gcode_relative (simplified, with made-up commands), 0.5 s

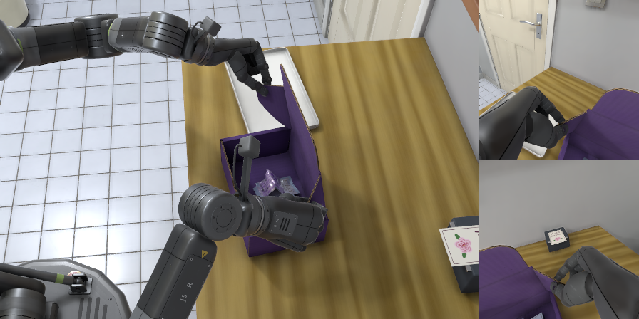R 653 -25 182, 32 63 -71, 89 -45 0, 0, tips 18 40 123, 17 52 123, 7 45 63, -10 43 56, -22 42 51. L 594 248 183, 56 -43 -71, -61 -79 0, 0, tips 17 -37 124, 17 -49 125, 6 -45 63, -10 -43 56, -22 -42 51. Base. Camera 521 -550 1013, 2 60 -80, 100 -3 0

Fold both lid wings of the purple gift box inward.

T1 G91 G1 X-13.8 Y8.0 Z-1.4 A-0.1 B0.4 C-4.5 S0.0
T1 M100 (thumb) -1.9 -9.1 5.6
T1 M100 (index) -2.2 7.0 5.4
T2 G91 G1 X-2.1 Y-9.4 Z-0.9 A0.2 B0.0 C0.9 S0.4
T2 M100 (thumb) -1.3 8.6 4.8
T2 M100 (index) -1.8 -8.7 6.0
